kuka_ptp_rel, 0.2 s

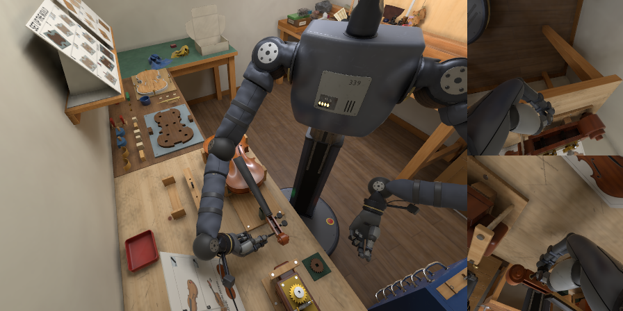R joints 43 17 -46 51 79 -104 63, 448 -89 877, -77 63 -12, 6 -12 -99, 3, tips 15 38 124, 23 55 126, 7 57 125, -10 43 56, -22 42 51. L joints 39 54 -116 124 -36 -78 -65, 360 220 877, 100 -4 0, 0 0 100, 0, tips 15 -42 124, 23 -50 126, 6 -50 125, -10 -42 60, -22 -40 55. Torso joints 807. Base. Camera 735 -12 1610, -59 -34 -73, -44 90 -6

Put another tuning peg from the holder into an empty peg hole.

R: PTP_REL {A1 -0.88, A2 0.26, A3 0.10, A4 1.94, A5 0.04, A6 0.17, A7 1.26}
R: GRIP(0.0)
L: PTP_REL {A1 -0.03, A2 0.05, A3 -0.03, A4 0.02, A5 -0.10, A6 0.00, A7 0.05}
